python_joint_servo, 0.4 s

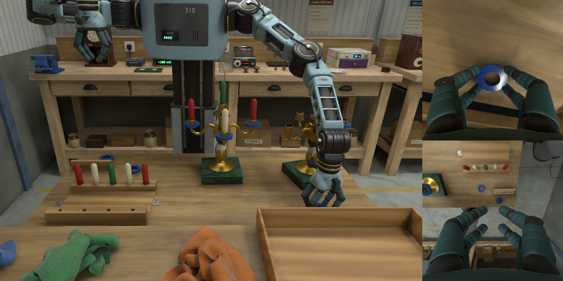R joints 94 70 -71 134 -73 105 -33, 333 -228 423, 0 0 -100, 15 -99 0, 19, tips 18 -18 131, 19 18 131, -19 18 131, -19 -17 131. L joints 52 51 -87 43 -87 54 106, 469 497 21, 0 0 -100, -41 91 0, 37, tips 19 26 131, 19 -28 131, -19 -26 131, -19 24 131. Torso joints 809. Base. Camera 1239 269 574, -90 -13 -42, -14 99 1
right.servo_j([1.647, 1.221, -1.245, 2.332, -1.268, 1.836, -0.569])
right.gripper.move(0.019)
right.move_thumb(0.018, -0.018, 0.131)
right.move_index(0.019, 0.018, 0.131)
right.move_middle(-0.019, 0.018, 0.131)
right.move_ring(-0.019, -0.017, 0.131)
left.servo_j([0.907, 0.883, -1.515, 0.759, -1.522, 0.946, 1.848])
left.gripper.move(0.037)
left.move_thumb(0.019, 0.026, 0.131)
left.move_index(0.019, -0.028, 0.131)
left.move_middle(-0.019, -0.026, 0.131)
left.move_ring(-0.019, 0.024, 0.131)
torso.move(0.809)
base.move(0.000, 0.000, 0.000)

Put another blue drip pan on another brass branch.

right.servo_j([1.647, 1.223, -1.244, 2.333, -1.267, 1.835, -0.569])
left.servo_j([1.065, 1.200, -1.512, 1.253, -1.623, 1.118, 2.059])
left.gripper.move(0.023)
left.move_thumb(0.019, 0.019, 0.129)
left.move_index(0.019, -0.018, 0.128)
left.move_middle(-0.019, -0.012, 0.127)
left.move_ring(-0.019, 0.012, 0.127)
